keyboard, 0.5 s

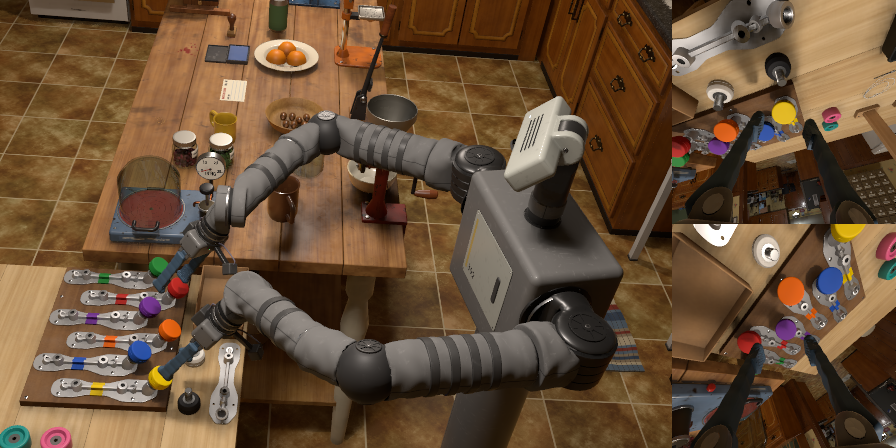R -251 1250 1246, -51 86 -2, -54 -34 -77, 62. L -211 1283 1043, -57 82 0, -39 -27 -88, 62. Camera 1346, 6 65 76, 100 -9 0

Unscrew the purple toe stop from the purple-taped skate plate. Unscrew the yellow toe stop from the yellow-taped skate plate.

R> a10 f20 s4 k1 e1 j2
